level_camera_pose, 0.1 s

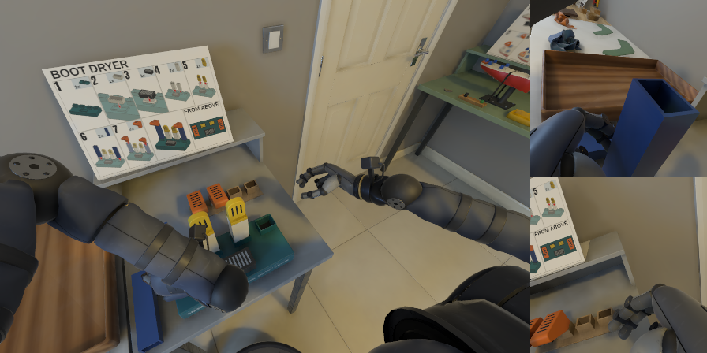R 104 448 381, -81 58 -4, -5 0 100, 28, tips 15 25 125, 24 68 126, 6 68 125, -10 40 66, -22 39 60. L -223 518 224, -30 64 70, 91 -1 40, 60, tips 16 -8 124, 23 -83 125, 5 -83 125, -10 -40 66, -22 -39 60. Base. Camera 639, 0 73 69, 100 0 0
R526612345419558496495500600028t500500500i500500500m500500500r500500500l500500500 L444629306470564570591499540060t500500500i500500500m500500500r500500500l500500500 B500500500

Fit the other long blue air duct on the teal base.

Ri499500500m500499500l501500499 L444629306470564570591499540059t499499500
